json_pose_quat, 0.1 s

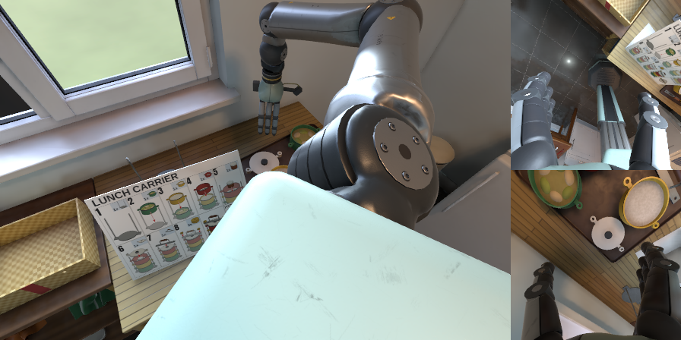R 376 -660 1011, 0 0 -100, -38 92 0, 126, tips 0 -75 145, 23 74 147, 0 74 147, -23 74 147. L 452 177 1317, 0 0 -100, 0 -100 0, 126, tips 0 76 145, 23 -74 147, 0 -74 147, -23 -74 147. Base. Head -60 54. Camera 91 -66 1596, 29 -51 -81, -87 -50 0
{"right": {"position": [0.376, -0.660, 1.011], "rotation": [0.002, 0.196, -0.981, -0.002], "gripper": 0.126, "thumb": [0.000, -0.075, 0.145], "index": [0.023, 0.074, 0.147], "middle": [0.000, 0.074, 0.147], "ring": [-0.023, 0.074, 0.147]}, "left": {"position": [0.452, 0.177, 1.317], "rotation": [0.000, -1.000, -0.001, 0.002], "gripper": 0.126, "thumb": [0.000, 0.076, 0.145], "index": [0.023, -0.074, 0.147], "middle": [0.000, -0.074, 0.147], "ring": [-0.023, -0.074, 0.147]}, "base": [0.000, 0.000, 0.000], "head": [-1.046, 0.944]}

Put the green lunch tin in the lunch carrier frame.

{"right": {"position": [0.348, -0.696, 0.983], "rotation": [0.001, 0.166, -0.986, 0.002]}, "left": {"position": [0.452, 0.176, 1.317], "rotation": [0.000, -1.000, 0.000, 0.001]}}
